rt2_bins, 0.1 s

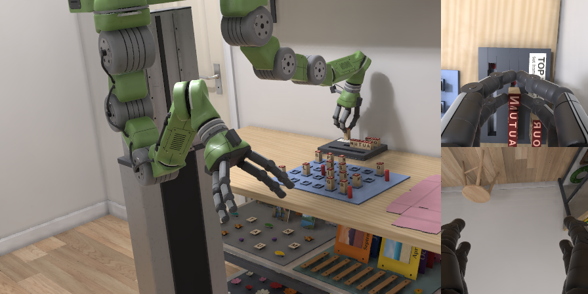R 566 -239 1083, 71 0 -71, 0 100 0, 126, tips 18 -74 147, 18 74 147, -18 74 147, -18 -74 147. L -71 766 895, -30 -3 -95, -6 100 -1, 0, tips 18 8 146, 18 -4 146, -18 -15 147, -18 16 147. Base. Camera 1406 -957 1518, -76 58 -28, 63 77 -10

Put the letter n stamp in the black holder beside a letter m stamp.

0 128 128 128 128 128 128 0 128 128 128 128 128 128 128 128 128 128 128 128 128 128 124 128 128 128 255 128 128 128 128 128 128 128 128 128 128 128 128 128 128 128
